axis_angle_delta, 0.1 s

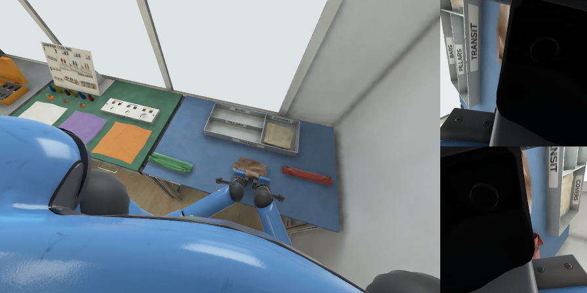R 446 -98 65, 70 0 -72, 72 0 70, 6. L 446 16 65, 69 0 -72, -72 -1 -69, 7. Base. Camera 95 20 898, 49 15 -86, 29 -96 0

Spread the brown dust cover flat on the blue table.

right position: -1.4 0.0 -0.8; rotation: 0.39 -0.92 0.08 0.1; gripper: 0.2
left position: -1.5 0.0 -0.8; rotation: -0.38 -0.72 -0.58 0.9; gripper: 0.6
base: 0.0 0.0 0.0
